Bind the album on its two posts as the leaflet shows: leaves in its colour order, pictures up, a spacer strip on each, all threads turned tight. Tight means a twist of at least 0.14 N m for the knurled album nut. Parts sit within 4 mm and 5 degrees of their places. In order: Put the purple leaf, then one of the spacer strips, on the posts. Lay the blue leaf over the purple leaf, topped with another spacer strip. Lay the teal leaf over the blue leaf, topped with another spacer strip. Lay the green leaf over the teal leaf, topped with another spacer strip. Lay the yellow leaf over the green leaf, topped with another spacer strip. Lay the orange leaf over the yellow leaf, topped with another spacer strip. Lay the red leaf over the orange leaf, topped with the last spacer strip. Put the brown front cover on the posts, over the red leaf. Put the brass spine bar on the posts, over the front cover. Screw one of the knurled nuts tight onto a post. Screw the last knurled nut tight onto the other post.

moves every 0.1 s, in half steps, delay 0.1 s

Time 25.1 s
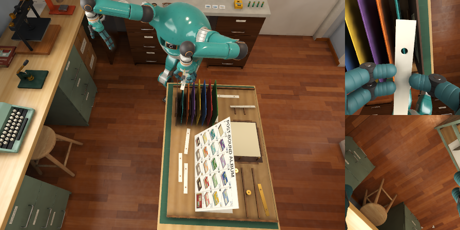C562 R399724495501600501584500445126t500425646i512574647m488574647e465692514 L520736432500600500403500524014t500516630i512485631m488485631e588700453

B481529493
B481531493
B480533493
B479534492
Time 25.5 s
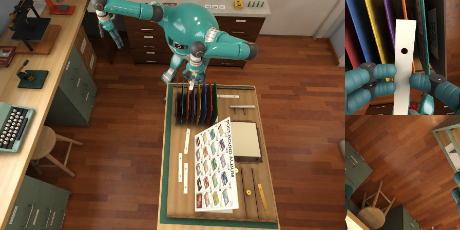C562 R413724497501600500582500443126t500425646i512574647m488574647e480692515 L533736432500600500403500526014t500516630i512485631m488485631e601700451

B478535491
B478536491
B477537491
B476538491
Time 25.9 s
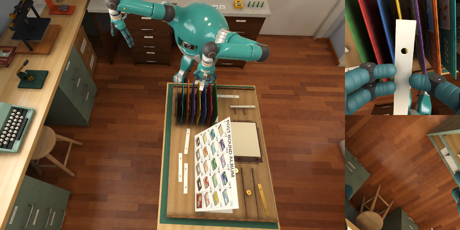C562 R429724499501600500581500441126t500425646i512574647m488574647e496692516 L547736431500600500404500528014t500516630i512485631m488485631e616700449

B476539491
B476539491
B475540491
B475541490
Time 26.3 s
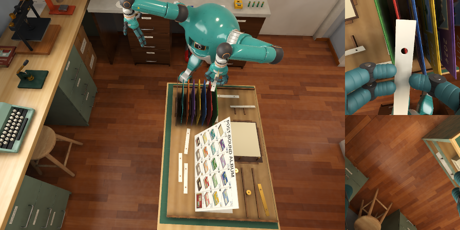C562 R447724501501600500579500439126t500425646i512574647m488574647e515692516 L563736429500600500405500531014t500516630i512485631m488485631e633700445

B475541490
B474541490
Lt500497498i500502499m500503497 B474541490
B474541490
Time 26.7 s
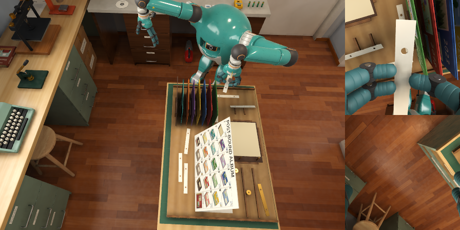C562 R466724503501600500577500437126t500425646i512574647m488574647e534692515 L580736427500600500406500534014t500516630i512485631m488485631e650700441

B475541491
B475541491
B475541490
B475540490
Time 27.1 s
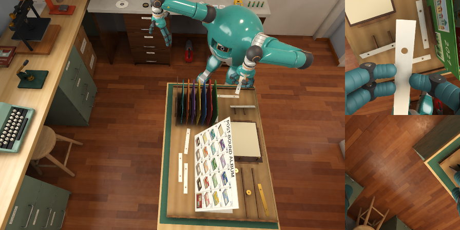C562 R485724504501600500576500434126t500425646i512574647m488574647e553692514 L597736425500600500407500537014t500516630i512485631m488485630e667700437

B476539491
B476539491
B476538491
B477537491
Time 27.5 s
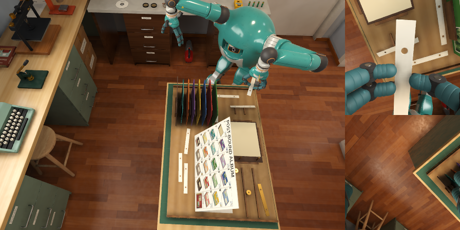C562 R503724504501600500574500432126t500425646i512574647m488574647e572692512 L613736422500600500408500539014t500516630i512485631m488485630e683700432

B478536491
Lm500503499 B478535492
B479534492
B480533492
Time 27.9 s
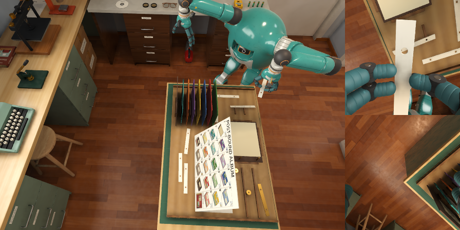C562 R520723504501600500572500431126t500425646i512574647m488574647e588692510 L627736419500600500409500541014t500516630i512485631m488485630e697700428

B481531493
B481529493
B482528493
B484527494
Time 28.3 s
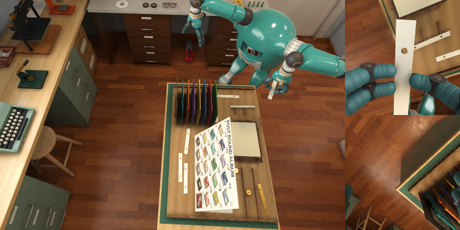C562 R534723503501600500570500429126t500425646i512574647m488574647e602692509 L639736417500600500410500543014t500516630i512485631m488485630e709700423

B485525495
B486522495
B487520495
B488519495
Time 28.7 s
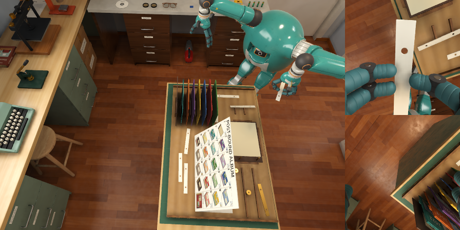C562 R544723503501600500569500428126t500425646i512574647m488574647e613692507 L648736414500600500411500545014t500516630i512485631m488485630e719700420

B489517496
B490515496
B492513497
B493511497
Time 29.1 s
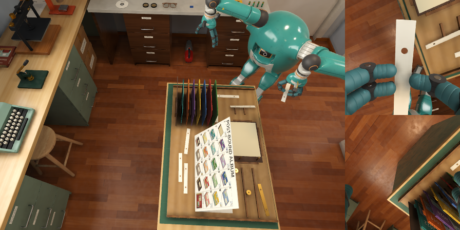C562 R552723502501600500568500427126t500425646i512574647m488574647e620692506 L654736413500600500411500546014t500516630i512485631m488485630e725700418

B495509498
B496507498
B497505499
Lm500502500
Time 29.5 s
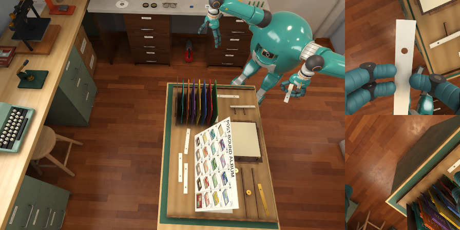C562 R555723502501600500568500427126t500425646i512574647m488574647e623692505 L657736412500600500411500546014t500516630i512485631m488485630e728700416

B500503500
B500508498
B501516496
B501524495
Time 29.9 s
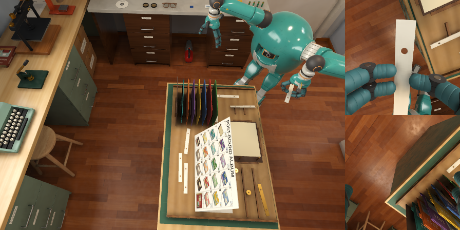C562 R556724501501600500568499426126t500425646i512574647m488574647e625692503 L658736410500600500412500547014t500516630i512485631m488485631e729700414

B501529494
B501531494
B501531494
B501528494
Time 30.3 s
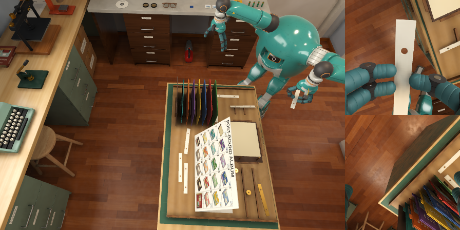C562 R564723493501600500566500425126t500425646i512574647m488574647e633692494 L665736400500600500412500548014t500516630i512485631m488485631e735700403

B501523495
B501516496
B500508498
hold
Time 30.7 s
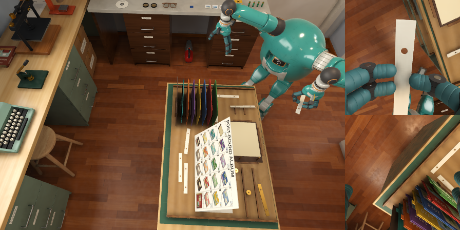C562 R569723488501600500565500424126t500425646i512574647m488574647e637692489 L668736394500600500413500549014t500516630i512485631m488485631e739700397

hold
hold
hold
hold
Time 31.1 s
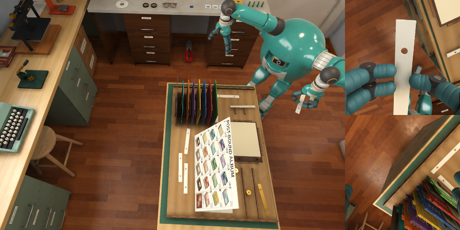C562 R568724489501600500565500424126t500425646i512574647m488574647e637692489 L668736395500600500413500549014t500516630i512485631m488485631e739700397

hold
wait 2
B501503499
B502509498
B503515497
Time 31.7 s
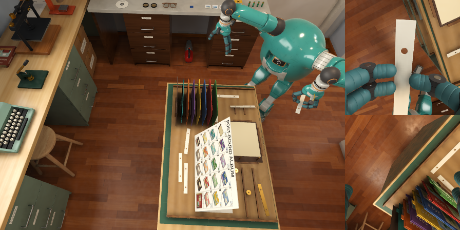C562 R569724489501600500565499424126t500425646i512574647m488574647e638692488 L668736395500600500413500549014t500516630i512485631m488485631e739700395

B504520496
B505524494
B506528493
B507531493
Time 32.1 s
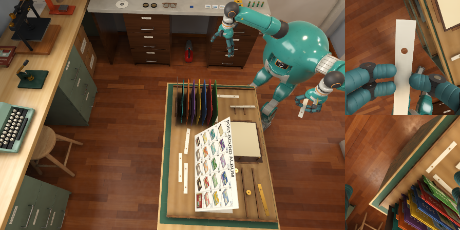C562 R573724482501600500564500423126t500425646i512574647m488574647e642692480 L670736387500600500414500551014t500516630i512485631m488485631e742700386

B508534493
B508536492
B508536491
B508536491
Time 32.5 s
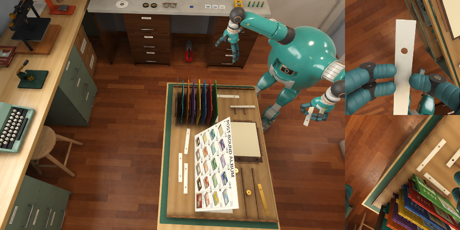C562 R579724472501600500562500422126t500425646i512574647m488574647e648692468 L674736374500600500415500553014t500516630i512485631m488485631e746700371

B508536492
B507535493
B507532493
B506528493
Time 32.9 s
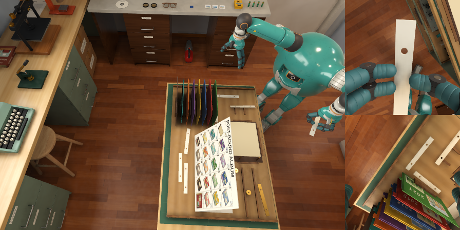C562 R585724461501600500561500420126t500425646i512574647m488574647e654692456 L678736361500600500416500555014t500516630i512485631m488485631e749700357

B505525494
B504521495
B504516497
B503510498
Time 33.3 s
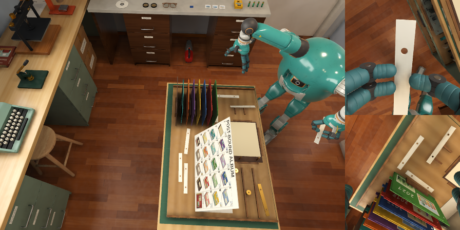C562 R589723454501600500559500419126t500425646i512574647m488574647e658692448 L681736352500600500417500556014t500516630i512485631m488485631e751700348

B501505499
B506504498
B517508496
B529513493
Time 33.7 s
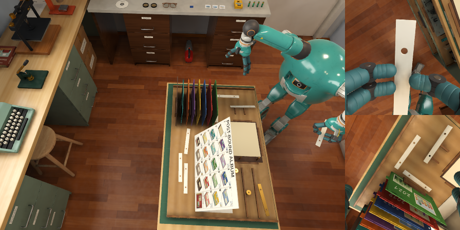C562 R589723452501600500559500419126t500425646i512574647m488574647e656692445 L680735350500600499418500557014t500516630i512485631m488485631e749700344

B532515492
B525512494
hold
hold
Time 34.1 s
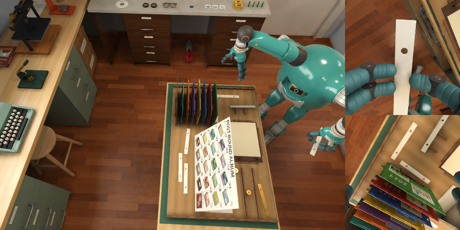C562 R581724441501600501557500418126t500425646i512574647m488574647e650692436 L670737338500600500419500558014t500516630i512485631m488485631e741700334

hold
hold
hold
hold
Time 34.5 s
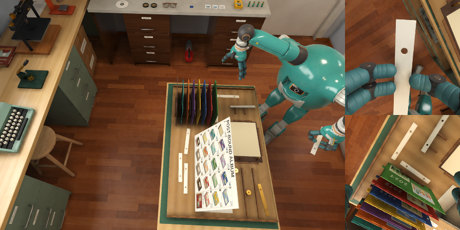C562 R582723443501600500557500418126t500425646i512574647m488574647e651692437 L671736340500600500419500558014t500516630i512485631m488485631e742700334

hold
R488492522503504506500t500501500i500499500m500499500 L494504503500490500500
R472482545508506512500t500510500i500490500m500490500 L485510502500480500500e484506496
R456472571515510519500t500512500i500488500m500488500 L479512502499476499500e480506495
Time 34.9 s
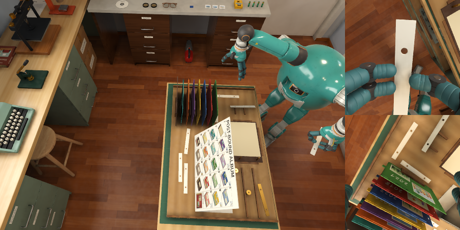C562 R580722446498600502556503417126t500426646i512573647m488573647e649692437 L670737340500600500416500554014t500516630i512485631m488485631e740701334

R447466590518514525500t500511500i500489500m500489500 L479510505499474499500i500503499m500503499
R440460603521516528500t500508499i500490499m500490499 L473512508499466499500
R437458608522516529500t500506500i500489500m500489500 L466520507499454499500
R440456608524516527500t500506500i500489500m500489500e461510513 L458524507497446500500
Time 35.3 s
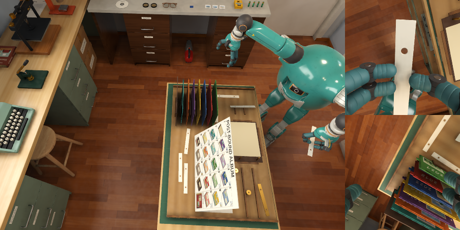C562 R568715466481597516545523414101t500440646i512558647m488558647e643691440 L665739341501600499406502533014t500516630i512485631m488485631e735700334

R452452608525516526500t500506500i500488500m500488500e461510513 L455526507497442500500
R471444610531516523500t500507500i500489500m500489500e461518507 L452526507497438500500
R489436612536516520500t500508500i500489500m500489500e463518507 L451526509497436500500
R494434612537518518500t500508500i500488500m500488500 L451528509497434500500
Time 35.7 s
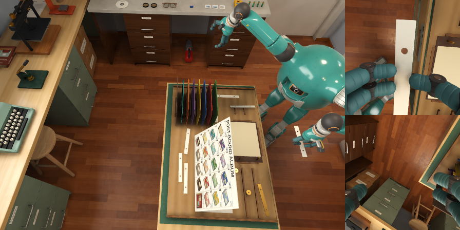C562 R559703490468587538529547417081t500447646i512544647m488544647e634693443 L655745343502600498401502489014t500516630i512485631m488485631e725699336

R497434612536518517500t500509500i500488500m500488500 L451528509499434499500e452492513
R501432610537518516500t500509500i500488500m500488500 L451526509499436499500e452490516
R505430606537520513500t500509500i500488500m500488500 L451526509497436500500e451494517
R519424591540520510500t500510500i500488500m500488500 L451528509497436500500e452500516
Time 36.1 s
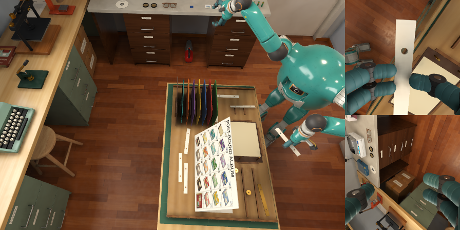C562 R559688515465569563512570430057t500457646i512531647m488531647e628694447 L644751345505600498417503444014t500516630i512485631m488485631e714697339

R535416579543522504500t500512500i500487500m500487500 L451526509497436500500e451500517
R548410575544524503500t500512500i500487500m500487500 L452526507497436500500
R552408573545524501500t500513500i500494500m500494500 L455526507497438500500
R552406570547524500500t500513500i500494500m500494500 L458524507499444501500
